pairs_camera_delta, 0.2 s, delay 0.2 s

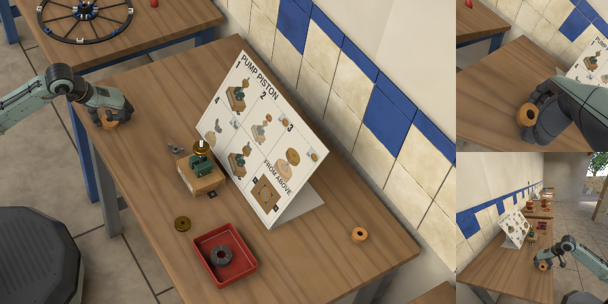R -360 -101 1906, -5 62 78, 93 -26 27, 51, tips 20 20 148, 31 90 150, 8 89 150, -13 49 74. Base. Camera 1469, 5 -62 -78

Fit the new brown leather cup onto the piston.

position x=+14 y=-16 z=-32 rotation rx=+0.1 ry=-1.2 rz=-1.6 grip=-15 thumb thumb_x=+1 thumb_y=+12 thumb_z=-2 index index_x=-1 index_y=-7 index_z=-1 middle middle_x=+0 middle_y=-7 middle_z=-1 ring ring_x=+0 ring_y=+1 ring_z=-5 | base forward=+0 left=+0 turn_left=+0.0
